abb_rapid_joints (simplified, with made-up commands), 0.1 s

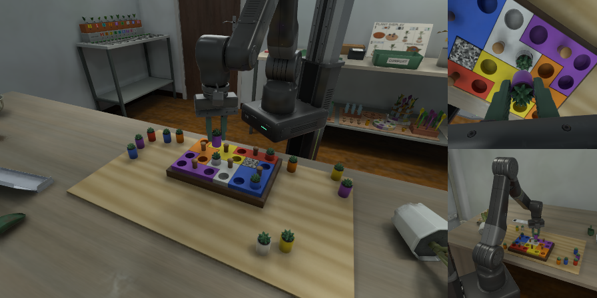R joints -35 35 96 0 49 -38, 461 199 131, 0 1 -100, 95 -31 0, 28. Torso joints 416. Base. Camera 715 707 454, -40 -74 -54, -88 48 0
MoveAbsJ [-34.6,34.6,96.3,0.4,48.9,-37.7], v10, fine, tool0;
g_MoveTo 27.5;
Set_torso [416.0];
Set_base [0.0,0.0,0.0];

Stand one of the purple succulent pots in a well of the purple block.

MoveAbsJ [-28.2,37.9,93.5,-0.1,48.4,-43.8], v400, fine, tool0;
g_MoveTo 25.5;
